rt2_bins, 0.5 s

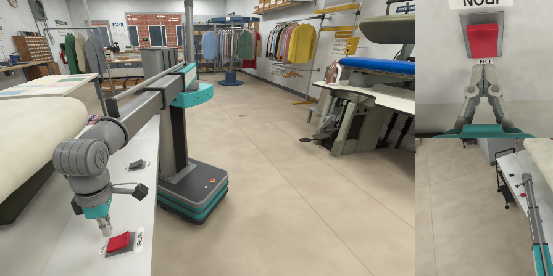R 531 -931 925, 0 0 -100, 70 -71 0, 0. Camera 901 -1070 1314, -49 75 -44, 84 54 -2

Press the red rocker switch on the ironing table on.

0 128 128 168 128 128 128 255
